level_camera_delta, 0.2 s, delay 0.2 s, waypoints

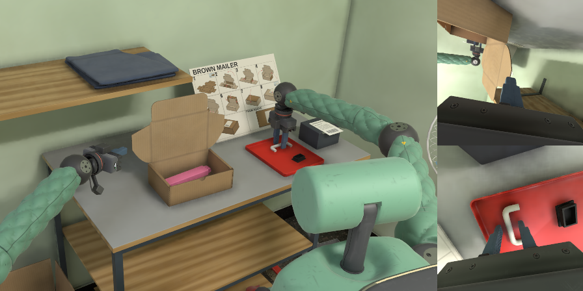R 286 952 1774, 0 100 0, 56 0 -83, 34. L -259 809 1409, 48 17 86, -88 0 48, 0. Base. Camera 972, 2 48 88, 100 -5 0

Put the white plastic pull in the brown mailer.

R500500500500500500488 L500500500500500500501 B500500500
